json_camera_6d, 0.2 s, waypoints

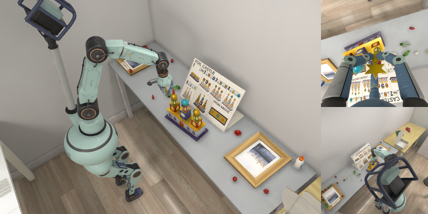R 33 -91 1647, 11 63 77, 18 -77 61, 10, tips 0 -11 145, 11 7 145, -13 7 146. Base. Camera 1474, -10 -65 -75
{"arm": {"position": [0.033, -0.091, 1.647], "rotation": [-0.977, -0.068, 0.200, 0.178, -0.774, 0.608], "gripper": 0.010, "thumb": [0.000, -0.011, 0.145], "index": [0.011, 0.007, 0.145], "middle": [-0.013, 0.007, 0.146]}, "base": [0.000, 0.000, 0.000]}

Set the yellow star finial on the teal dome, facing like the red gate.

{"arm": {"position": [0.070, -0.078, 1.615], "rotation": [-0.993, 0.058, 0.102, 0.018, -0.779, 0.627], "gripper": 0.000, "thumb": [0.000, 0.002, 0.138], "index": [-0.009, -0.001, 0.132], "middle": [0.009, -0.004, 0.131]}, "base": [0.000, 0.000, 0.000]}
